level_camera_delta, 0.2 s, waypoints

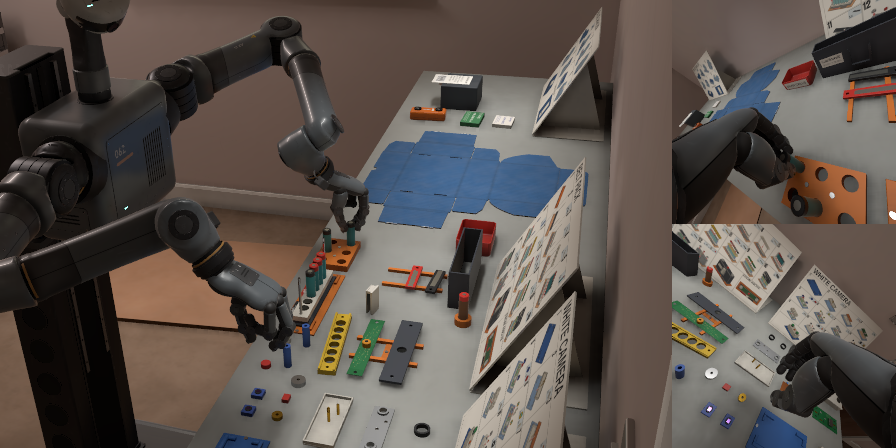R -133 778 1101, 1 100 0, 96 -1 -26, 24, tips 17 27 123, 25 67 125, 6 67 124, -13 40 67. L 7 886 1657, 1 100 0, -88 1 -48, 10, tips 16 -32 124, 25 -59 125, 6 -58 124, -13 -40 63. Base. Camera 1789, -1 47 88, 100 3 0

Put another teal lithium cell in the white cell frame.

R500500500500500500501t500500500i500500500m500500500r500500500 L500477500500500500490t502488496i499508497m500504498r500500498 B500500500
